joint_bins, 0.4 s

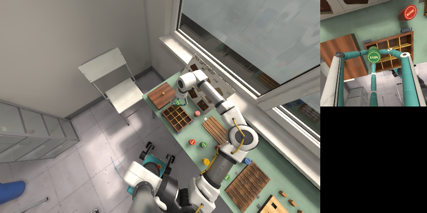R joints 127 12 -108 74 -66 84 36, 620 67 120, -1 0 -100, -93 -36 1, 38, tips 0 -25 198, 23 13 199, -22 13 199. Torso joints 161. Base. Camera 261 25 906, 31 18 -93, 49 -87 0

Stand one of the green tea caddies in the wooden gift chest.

127 128 129 128 127 128 128 34 128 128 128 129 129 128 128 128 128 128 128 128 128
